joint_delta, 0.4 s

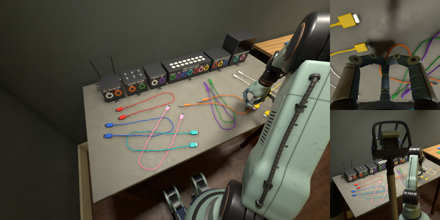R joints 54 28 94 12 52 -121, 292 -425 37, 0 0 -100, 50 87 1, 1, tips 0 -9 133, 7 5 133, -6 5 134. Torso joints 166. Base. Camera 48 180 589, 56 -25 -79, -41 -91 0

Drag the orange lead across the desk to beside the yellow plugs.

R511535497505469481499t500507495i491494493m507495493 B500500500
